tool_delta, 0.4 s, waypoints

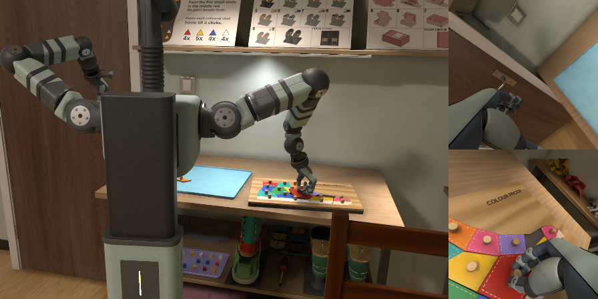R 305 543 1415, -25 95 20, 96 27 -5, 7, tips 12 28 105, 20 47 106, 5 47 105, -9 35 53. L -479 247 1571, 0 100 0, -6 0 -100, 81, tips 13 10 103, 18 -89 104, 3 -89 105, -11 -90 102. Base. Camera 1364, 0 26 96, 100 -2 0

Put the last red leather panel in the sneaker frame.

R497504501500500500493t501505499i499498500m500498501r500500500 L499500500 B500500500
